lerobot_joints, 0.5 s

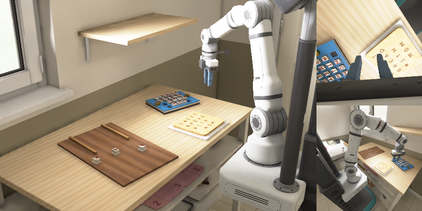R joints 32 13 108 0 60 96, 450 -247 173, -1 1 -100, -78 63 2, 31. Torso joints 405. Base. Camera -370 1370 834, 52 -76 -40, -82 -57 0
{"j1.pos": 32.4, "j2.pos": 13.4, "j3.pos": 107.7, "j4.pos": 0.2, "j5.pos": 59.9, "j6.pos": 96.3, "grip.pos": 28, "t1.pos": 404.6, "forward.pos": 0.0, "left.pos": 0.0, "turn_left.pos": 0.0}

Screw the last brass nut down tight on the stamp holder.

{"done": true}
